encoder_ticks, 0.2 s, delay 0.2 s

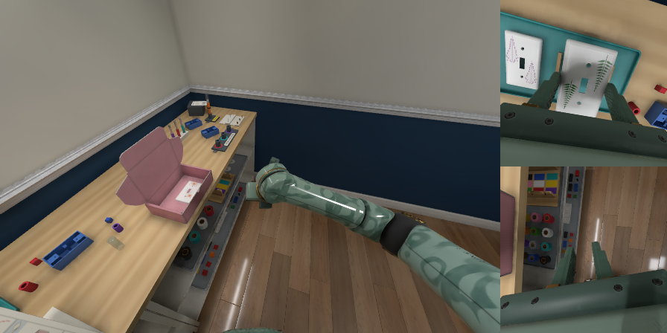R joints 55 22 -66 109 67 -111 108, 488 -47 120, 46 11 -88, 0 -99 -12, 26. L joints 76 113 -105 81 117 -61 53, 154 739 105, 5 12 -99, 95 -32 1, 69. Torso joints 350. Base. Head -2 43. Camera 144 -3 592, 73 -3 -68, -3 -100 0
2675,2298,1294,3289,2808,786,3275,26,2911,3337,851,2969,3378,1356,2645,69,350,0,0,2048,2025,2538

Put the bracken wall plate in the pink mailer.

2674,2298,1294,3288,2806,789,3274,26,2887,3217,939,3016,3302,1302,2787,61,351,0,0,2048,2027,2538
